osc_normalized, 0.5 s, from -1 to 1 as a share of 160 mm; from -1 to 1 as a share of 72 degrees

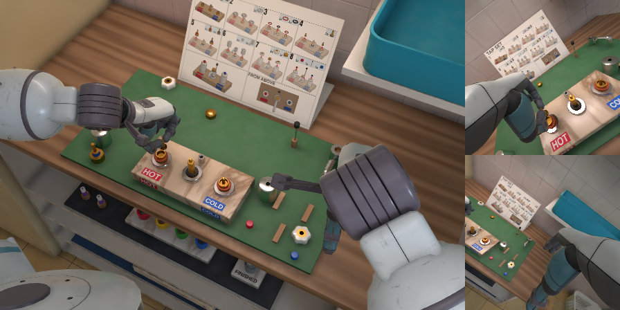R 626 -79 365, 0 0 -100, 90 44 0, 119, tips 21 -14 152, 30 130 154, 6 130 155. L 576 397 111, 1 -1 -100, -96 -27 -1, 0, tips 24 -46 133, 28 -69 135, 9 -56 79. Base. Camera 236 -276 1043, 38 46 -80, 76 -65 -1

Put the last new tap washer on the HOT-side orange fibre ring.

[0.000, 0.000, 0.000, 0.000, 0.000, 0.000, -1.00, 0.000, 0.000, 0.000, 0.000, 0.000, 0.000, 0.000, 0.000, 0.000, -0.046, 0.050, -0.129, 0.000, 0.002, -0.006, 1.00, 0.000, 0.000, 0.000, 0.000, 0.000, 0.000, 0.000, 0.000, 0.000, 0.000, 0.000, 0.000]
